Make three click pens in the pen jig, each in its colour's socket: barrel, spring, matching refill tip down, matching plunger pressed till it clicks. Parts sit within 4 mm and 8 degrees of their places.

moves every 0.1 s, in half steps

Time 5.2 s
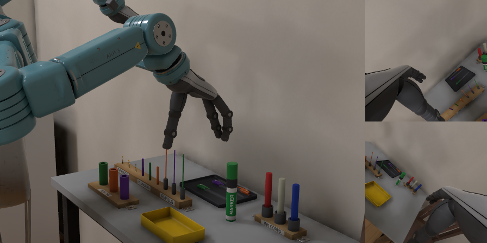C515 R507579516500600500583500556096t515488623i521606624m504606625e438550453 L472562634500600500417500444096t515512623i521394624m504394625e400505673

hold
hold
Li499500500m500504500
Li498500500m500524497
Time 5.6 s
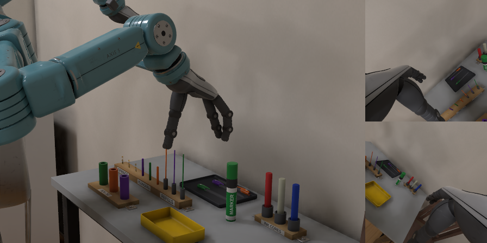C515 R507579516500600500583500556096t515488623i521606624m504606625e438550453 L472562634500600500417500444096t515512623i521394624m504395625e400505672

Li496500500m501550480
Li495500500m502554456
Lm501533457
Lm501511475
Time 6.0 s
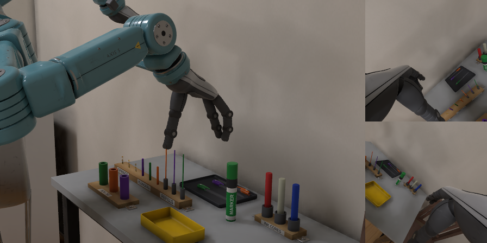C515 R507579516500600500583500556096t515488623i521606624m504606625e438550453 L472562634500600500417500444074t515512623i516395624m505452593e400505672

Lm501503492
Lm500501495
hold
Ri499500500m500496500 Lm500500497
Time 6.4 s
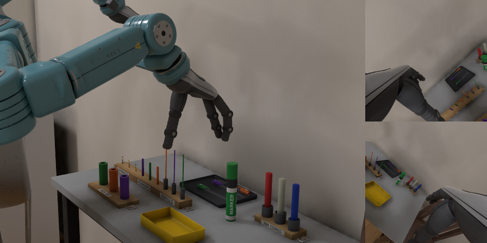C515 R507579516500600500583500556096t515488623i521606624m504606625e438550453 L472562634500600500417500444071t515512623i515396624m506456575e400505672

Ri497500500m500476497
Ri496500500m501450480
Ri495500500m502446456
Rm501467457
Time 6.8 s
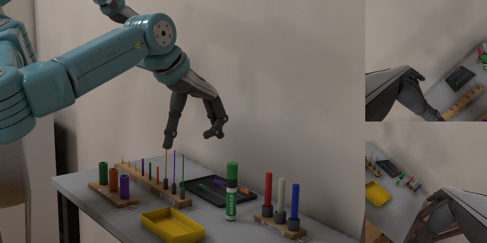C515 R507579516500600500583500556082t515488623i518605624m505565613e438550453 L472562634500600500417500444071t515512623i515396624m506457574e400505672

Rm501489475
Rm501497492
Rm501499495
hold
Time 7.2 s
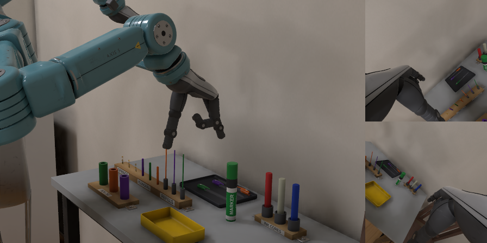C515 R507579516500600500583500556072t515488623i515605624m506544577e438550453 L472562634500600500417500444071t515512623i515396624m506457574e400505672

Rm500500497
hold
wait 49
Re500510500
Re505528504
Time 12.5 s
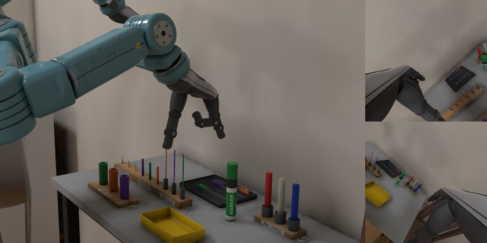C515 R507579516500600500583500556072t515488623i515605624m506544574e438550453 L472562634500600500417500444071t515512623i515396624m506457574e400505672

Re509542508
Re514542513
Re511544512
Re512542514
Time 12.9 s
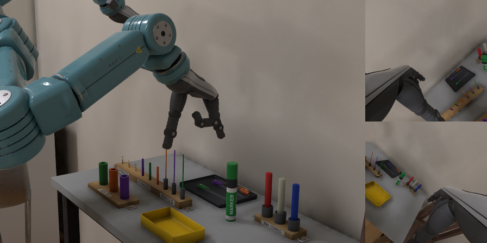C515 R507579516500600500583500556072t515488623i515605624m506544574e440559456 L472562634500600500417500444071t515512623i515396624m506457574e400505672

Re514544517
Re515544519
Re517544522
Re518544524
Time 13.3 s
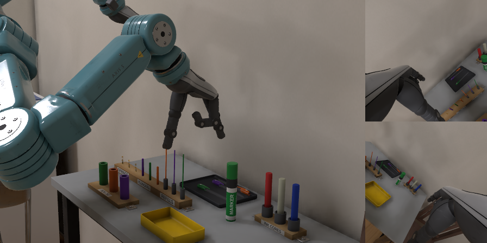C515 R507579516500600500583500556072t515488623i515605624m506544574e443568460 L472562634500600500417500444071t515512623i515396624m506457574e400505672

Re520544528
Re521544529
Re522544534
R500502504t500503501i500492502e522540534 L497502502t500497501i500504501
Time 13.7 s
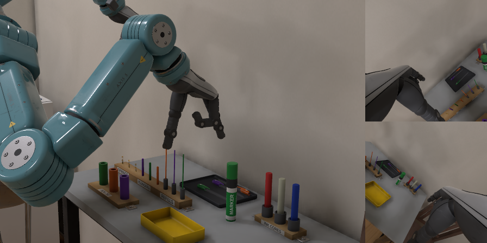C515 R507579516500600500583500556072t515488623i515605624m506544574e447577466 L472562634500600500417500444071t515512623i515396624m506457574e400505672

R505508520500496500500t500508502i500486502e520520523 L486510512500508500500t500492501i500509501
R509514541498490501500t500511501i500484501e524498509 L473522525501516497500t500489501i500512500
R517520566498486501500t500512501i500489500 L453536543500526496500t500488500
R524526586499482503500t500510500i500490500 L437548555500534496500t500490497i500503497
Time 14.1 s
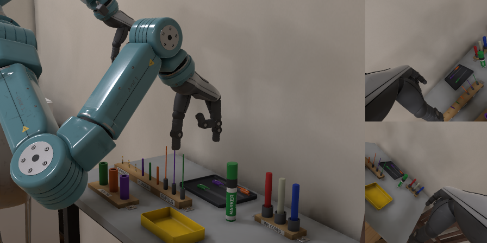C515 R509582524500600499579501561052t515499625i515588625m506544574e453578469 L466566639502600501412502453052t515501624i515411626m506457574e394508680

R526530598499480503500t500510500i500488500 L429552561500540496500t500489491i500506490
R525532601500480500500t500510500i500489500 L429554561500540496500t500487483i500511482e394548572
R521530594500482500500t500509500i500489500 L436548553501536497500i501510485
R519526581502484499500t500509500i500488500e549444513 L442542547501532497500t500490491i501509492
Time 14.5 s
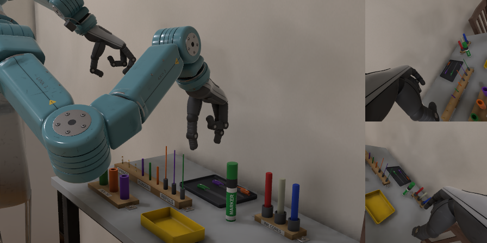C515 R514588544498600497570503571033t515511625i515575626m506544574e464566470 L452577651505600500402505478031t516485610i516422609m506457574e373517695

R519526574502486499500t500509500i500487500e549464525 L447540544501528497500t501490497i501510498
R520526576502486499500t500509500i500494500e548510548 L446542547501528497500t501490499i501511500
R520524579503486501500t500511500i500494500 L447542549501530497500t501491500i501511500
R518526589503486501500t500512500 L442544552500534496500t501494500i501505500
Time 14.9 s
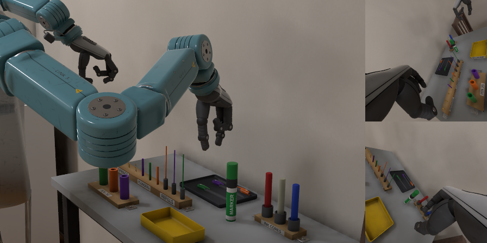C515 R518593559498600498562503578016t515522625i515564626m506543574e474566479 L441585660507600499400507499013t517474607i517435608m506457574e353527700

R519532598500484500500t500505499i501493499 L437548555500536496500t501496500i501504500
R517536603499486498500t501514496i503485495m500500498 L443544549500532496500t500499500
R515542602t500504500i500501500m500500501 L457534538501524497500t500500498i501508497m500500499
R510550598t500506499i500497499m500500499 L476518523502514499500t500501500i500501500m500500501
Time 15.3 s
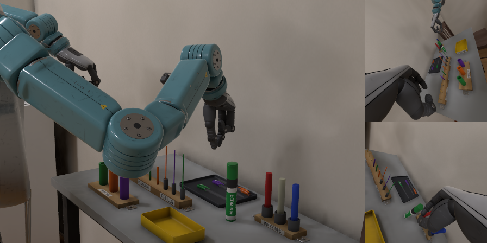C515 R521601580498600497555504583000t516535623i517553623m506543573e481577499 L430594669510599497403511521007t517470606i518440607m506457574e334535699

R506554596502502499500t499497501i498508502m500500501 L492506509t501498500i500501500m500500501
R503558595502506499500t499498501i499505501 Lt501493498i501504498m500500499
R501562594500510500500 Lt500498500i500499500m500499500
R498566589500514500500 Li499497501
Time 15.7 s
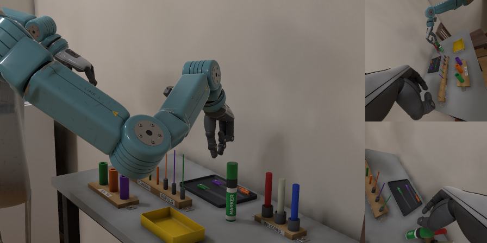C515 R522612599498600497558504581004t515532625i516560625m506544574e482584517 L429594671510599497403511523001t518466605i519443606m506457573e333536699

R497568587500516500500 L500500500m500500501
R493570585500518500500
R493572585500522500500
R491572581500522500500
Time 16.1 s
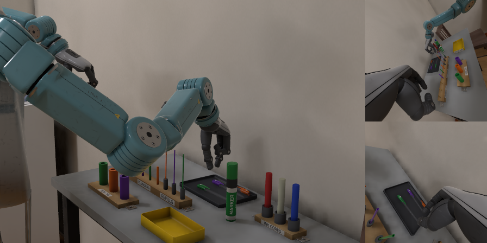C515 R520627617497600496568505574005t515532625i516560625m506544574e478589535 L429594671510599498403510523005t518468606i518439608m506456575e333536699

R492568574500522500500
R493558560500520500500
R494544545502516499500
R496528525502510499500
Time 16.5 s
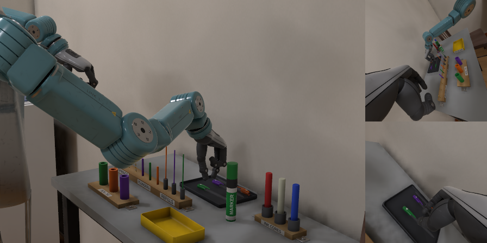C515 R518638630496600496577506564005t515532625i516560625m506544574e473591549 L429594671510599498403510523005t518468606i518439608m506456575e333536699

R499512510
hold
hold
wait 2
R500502500
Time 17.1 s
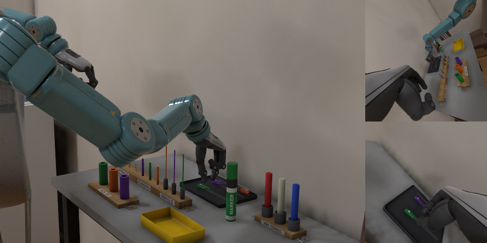C515 R518640632496600497578505563005t515532625i516560625m506544574e472591551 L429594671510599497403510523005t518468606i518439608m506456575e333536699

R495508503
R489518509500502500500
R487524510
R487526510500502500500
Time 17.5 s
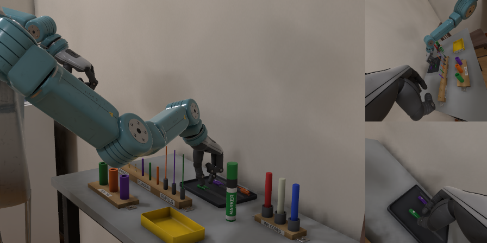C515 R516643633496600497578505562005t515532625i516560625m506544574e471592552 L429594671510599497403510523005t518468606i518439608m506456575e333536699

R492522507
R494518506500502500500t500505499i500498500
R498510504t500507499i500496500
Rt500506500i500495500
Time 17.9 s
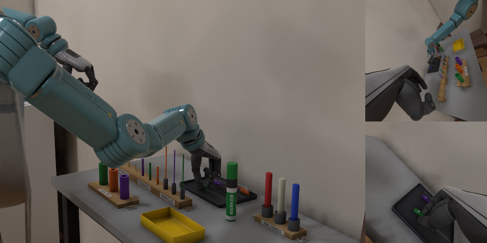C515 R515647634496600497579505561000t515537624i516558626m506544574e469592554 L429594671510599497403510523005t518468606i518439608m506456575e333536699

R499498503t500504500i500495500
Rt501500500i500498500
R498500504t501504498i501495498m500500498
Rt501506497i501494497m500500497
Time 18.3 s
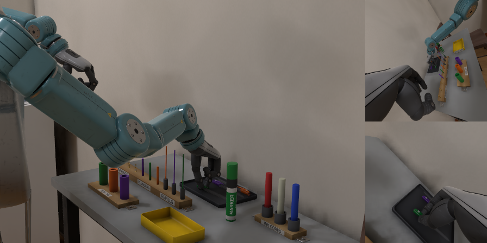C515 R515646635496600497579505561000t515538624i516555625m506544573e469592554 L429594671510599497403510523005t518468606i518439608m506456575e333536699

Rt500508498i501493498m500500497
Rm500500497
Rm500500497
Rt501506498m500500497
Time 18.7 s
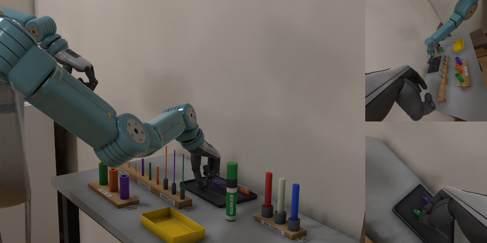C515 R515646635496600497579505561000t515539624i516555626m506544569e469592554 L429594671510599497403510523005t518468606i518439608m506456575e333536699

Rm500500497
R500492500
R500472500m500500497
R496450500502498503500
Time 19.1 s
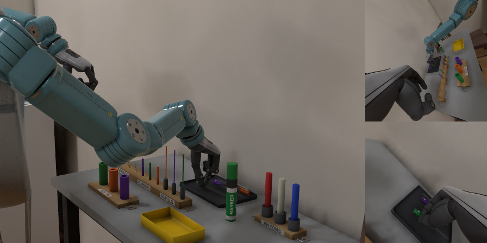C515 R515643635496600497579505561000t515539624i516555626m507544566e469592554 L429594671510599497403510523005t518468606i518439608m506456575e333536699

R486432503507496508500
R473424509515492514500
R461418513521490520500e515496478
R452418513526488525500
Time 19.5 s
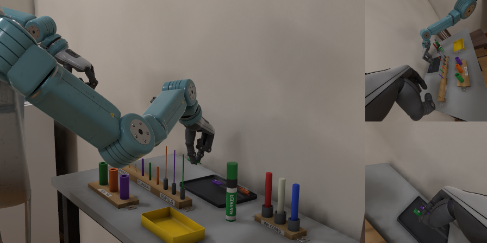C515 R508627637485599508575506566000t515539624i516555626m507544565e472591550 L429595671510599497403510523005t518468606i518439608m506456575e333536699

R449418515527488526500
R449420515527488526500
R449420515527488526500
R446422515528490528500
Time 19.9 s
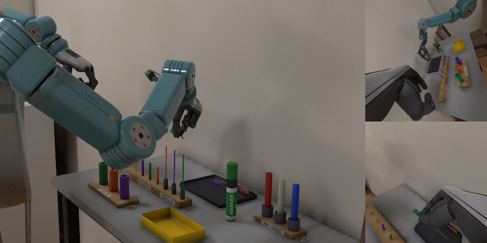C515 R497610641466591524568506573000t515539624i516555626m507544565e473592548 L429594671510599497403510523005t518468606i518439608m506456575e333536699

R443424514528492528500
R440428511528496528500e503504485
R435434507528502528500e500508479
R435442503527506526500
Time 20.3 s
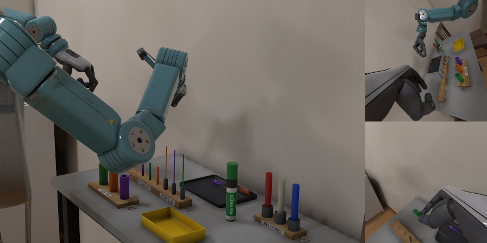C515 R483595643449576540566504575000t515539624i516555626m507544565e472593545 L429594671510599497403510523005t518468606i518439608m506456575e333536699

R431452500527510526500
R433468499527514526500
R439486494527516526500e458542466
R444502491526514525500e455542454
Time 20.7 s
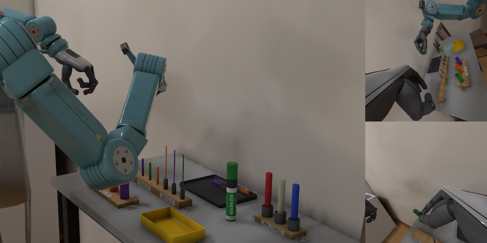C515 R470588643442557558573503569000t515539624i516555626m507544565e464601541 L429594671510599497403511523005t518468606i518439608m506456575e333536699

R448514486526514525500e441546453
R450522485528512525500
R453528486528512525500e419544452
R456534484527512524500e422536448
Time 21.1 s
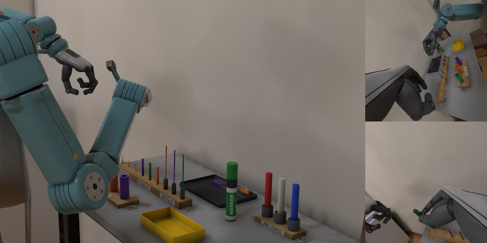C515 R459592641440533573578504563000t515539624i516555626m507544565e450611531 L429594671510599497403511523005t518468606i518439608m506456575e333536699

R456538484527512524500e421530446
R458540483529510523500e423522450
R461540483529510523500
R469536486523508519500
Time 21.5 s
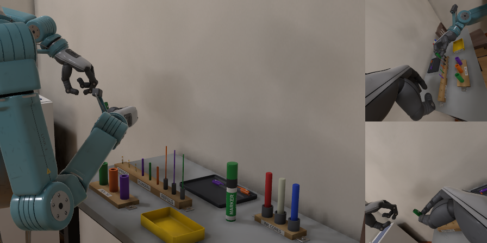C515 R451599637442508581582505557000t515539624i516555626m507544565e435615521 L429594671510599497403510523005t518468606i518439608m506456575e333536699

R478530490515506514500
R487518494509504508500
hold
hold
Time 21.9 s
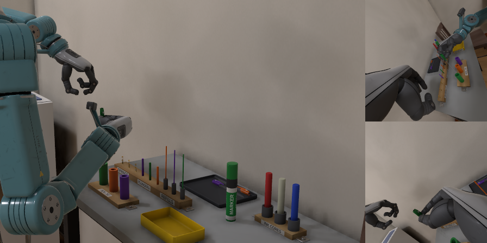C515 R449602636444501583583506556000t515539624i516555626m507544565e431615516 L429594671510599497403510523005t518468606i518439608m506456575e333536699

hold
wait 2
R500514500502500499500
R498526501504500500500
R500532500
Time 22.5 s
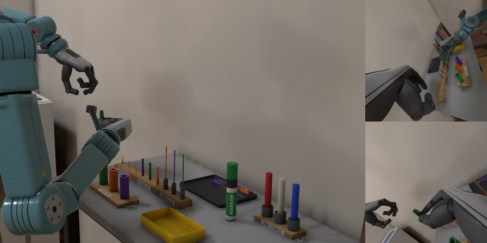C515 R449604636444500583583505556000t515539624i516555626m507544565e433615515 L429594671510599497403510523005t518468606i518439608m506456575e333536699

R500530500
R499530498
R500530500
R500534500
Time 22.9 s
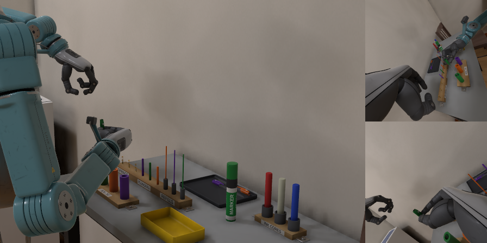C515 R449611636444499583583505556000t515539624i516555626m507544565e439613513 L429594671510599497403510523005t518468606i518439608m506456575e333536699

R500534500
R500534500
R500532500
R502520499
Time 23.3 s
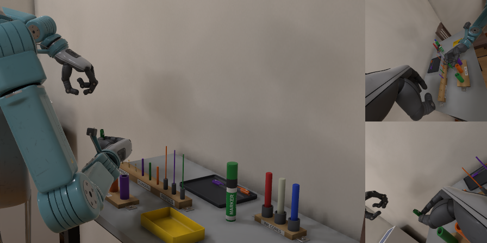C515 R449617636444499583583505556000t515539624i516555626m507544565e451609512 L429594671510599497403510523005t518468606i518439608m506456575e333536699

hold
hold
hold
R500502500t501503499i501497499
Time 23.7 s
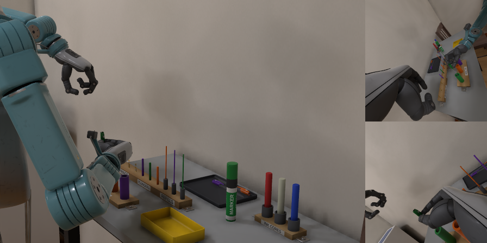C515 R449618636444499583583505556000t515539624i516555626m507544565e453608512 L429594671510599497403510523005t518468606i518439608m506456575e333536699

Rt500501500i500499500
R500504500t500499500i500501500
R502502499499500498500t500498500i500502500
R511494491496500498500t500498500i500502500
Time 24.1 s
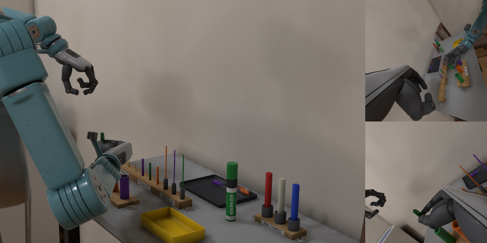C515 R449619636444500583583505556000t515537624i516556626m507544565e453608512 L429594671510599497403510523005t518468606i518439608m506456575e333536699

R517482486495500496500t500497500i499503500
R519478494491502492500t500497500i499504500m500500502
R526488497484506488500m500500505e363546530
R533500497478508485500t500498500
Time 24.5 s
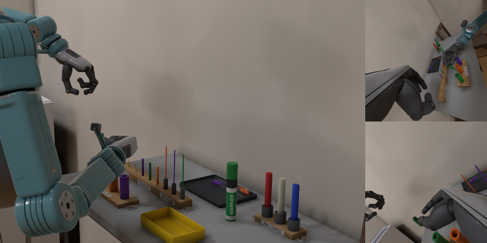C515 R453616635445508583584504554003t515534624i516560626m507544567e435614513 L429594671510599497403510523005t518468606i518439608m506456575e333536699

R538496502474510483500m500501504e457512534
R543490507470510480500m500500502e497506534
R548488512468508479500m500500502e528500533
R554486513467506478500m500500502e548494535
